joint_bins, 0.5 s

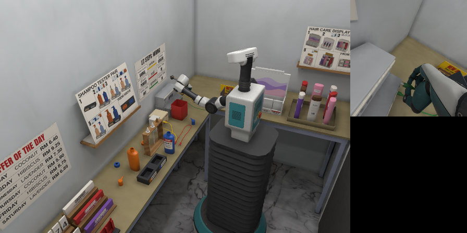R joints 46 2 65 -34 -93 80, 617 -350 110, 19 2 -98, 10 -100 0, 1, tips 17 35 106, 19 55 108, 7 45 62, -10 43 56, -22 42 51. Torso joints 366. Base. Camera -445 1350 1264, 46 -68 -57, -84 -54 -4

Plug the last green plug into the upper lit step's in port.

154 126 79 126 145 146 0 129 131 126 128 126 126 128 128 128 128 128 128 128 128 128 128 128 128 128
